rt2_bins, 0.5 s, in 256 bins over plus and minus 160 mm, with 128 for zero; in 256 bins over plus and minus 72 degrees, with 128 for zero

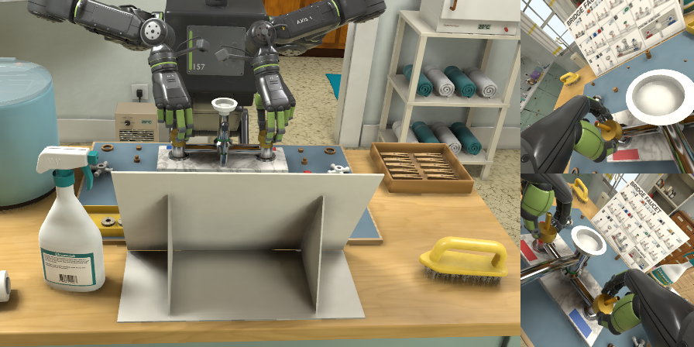R 491 -96 98, 0 0 -100, 95 32 0, 31, tips 15 24 124, 24 70 125, 6 70 125, -10 40 62, -21 40 56. L 492 108 97, 0 0 -100, -95 -32 0, 31, tips 16 -24 124, 24 -70 125, 6 -69 124, -10 -40 62, -21 -39 56. Base. Camera 1774 -72 744, -86 11 -50, 9 99 7

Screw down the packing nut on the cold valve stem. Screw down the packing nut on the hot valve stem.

0 129 129 128 128 128 40 212 127 127 128 128 129 129 128 129 128 128 129 126 128 129 126 128 128 129 128 128 40 213 128 121 124 127 132 126 128 131 126 128 127 125 128 128 126 128 128 128
